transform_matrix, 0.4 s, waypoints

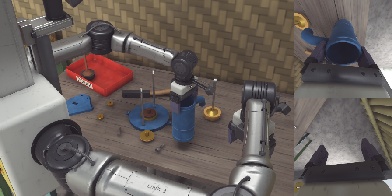R 460 -401 357, 0 0 -100, 0 -100 0, 94. L 572 -20 214, 0 -1 -100, -99 -15 1, 85. Base. Camera -156 -812 1083, 46 64 -62, 80 -60 -4
right matrix: 1.000 0.001 0.000 0.460 0.001 -1.000 -0.002 -0.401 0.000 0.002 -1.000 0.357; gripper: 0.094
left matrix: 0.154 -0.988 -0.005 0.572 -0.988 -0.154 -0.010 -0.020 0.009 0.006 -1.000 0.214; gripper: 0.085
base: 0.000 0.000 0.000

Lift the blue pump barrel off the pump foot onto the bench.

right matrix: 1.000 0.001 0.000 0.461 0.001 -1.000 -0.001 -0.401 0.000 0.001 -1.000 0.357
left matrix: -0.244 -0.970 0.005 0.573 -0.970 0.244 -0.001 -0.021 0.000 -0.005 -1.000 0.169; gripper: 0.075
